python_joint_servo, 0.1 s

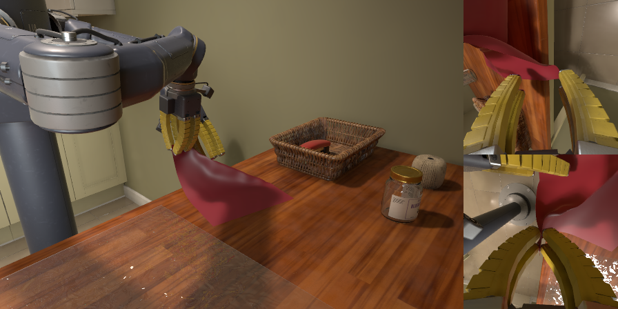R joints 81 53 -84 126 125 -104 69, 440 -218 104, -10 14 -98, 59 -79 -17, 1. L joints 76 14 -96 112 -157 77 -55, 522 -135 35, 36 -44 -82, -53 63 -57, 59. Camera 458 -991 397, 14 92 -38, 99 -15 -1
right.servo_j([1.406, 0.917, -1.465, 2.195, 2.186, -1.819, 1.197])
right.gripper.move(0.001)
left.servo_j([1.318, 0.240, -1.682, 1.960, -2.741, 1.341, -0.953])
left.gripper.move(0.059)

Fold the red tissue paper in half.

left.gripper.move(0.058)
